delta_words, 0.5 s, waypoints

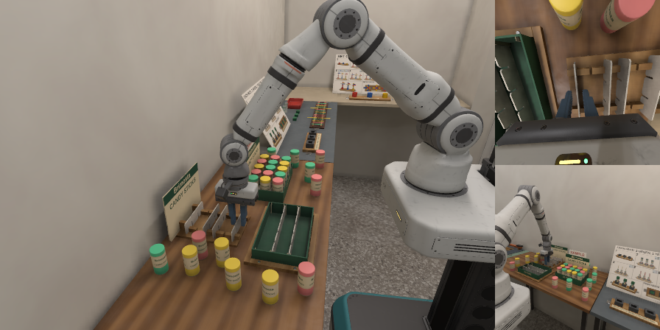R -45 531 693, 0 100 0, -96 0 28, 20. Base. Camera 569, -2 45 89, 100 4 0

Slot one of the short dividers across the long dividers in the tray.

R down 2 tipaway 0 close 20 B500500500
